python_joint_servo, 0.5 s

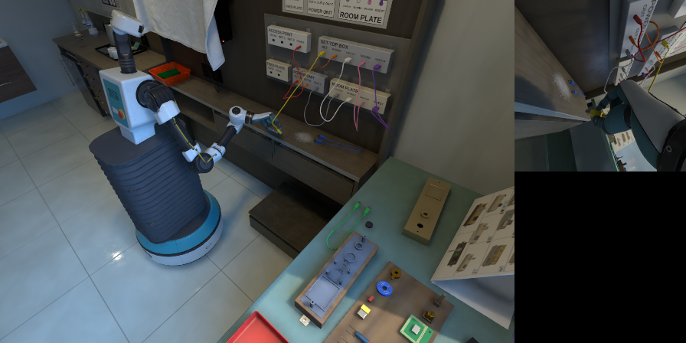R joints 6 30 111 -45 -74 38, 451 -512 827, 5 -78 -62, 74 -39 55, 1, tips 14 36 124, 16 58 125, 7 45 62, -10 42 56, -22 42 51. Torso joints 203. Base. Camera -471 -1239 1643, 52 51 -68, 65 -76 -7
arm.servo_j([0.105, 0.519, 1.929, -0.789, -1.289, 0.664])
arm.gripper.move(0.001)
arm.move_thumb(0.014, 0.036, 0.124)
arm.move_index(0.016, 0.058, 0.125)
arm.move_middle(0.007, 0.045, 0.062)
arm.move_ring(-0.010, 0.042, 0.056)
arm.move_little(-0.022, 0.042, 0.051)
torso.move(0.203)
base.move(0.000, 0.000, 0.000)

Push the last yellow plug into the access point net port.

arm.servo_j([0.048, 0.471, 2.086, -1.176, -1.313, 1.165])
arm.gripper.move(0.000)
arm.move_thumb(0.016, 0.051, 0.119)
arm.move_index(0.018, 0.043, 0.120)
arm.move_middle(0.007, 0.046, 0.062)
arm.move_ring(-0.010, 0.043, 0.056)
arm.move_little(-0.021, 0.042, 0.051)
